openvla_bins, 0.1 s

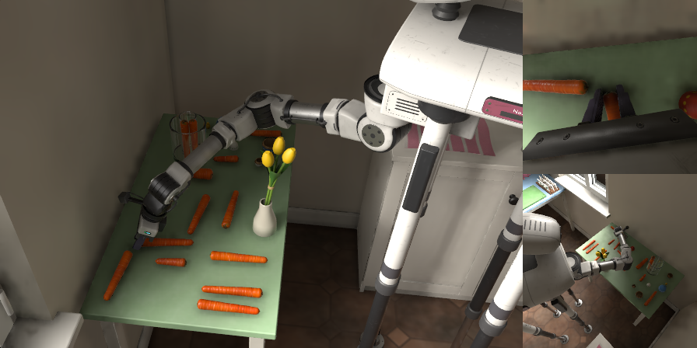R -347 189 1493, -44 68 59, -4 -67 74, 25. Base. Camera 1161, 3 -75 -67

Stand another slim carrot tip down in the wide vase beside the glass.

128 127 127 128 128 128 54 128 128 128
